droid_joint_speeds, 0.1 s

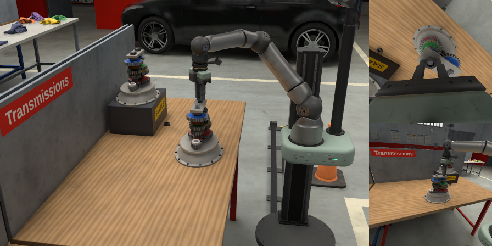R joints 120 42 84 83 -41 91 -167, 209 -485 253, 0 0 -100, 78 62 0, 29. Torso joints 429. Camera 1920 -252 863, -91 -16 -39, -17 99 -2

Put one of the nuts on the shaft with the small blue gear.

[-0.03, -0.05, -0.10, 0.01, 0.05, -0.06, 0.31, 1.00, 0.001]
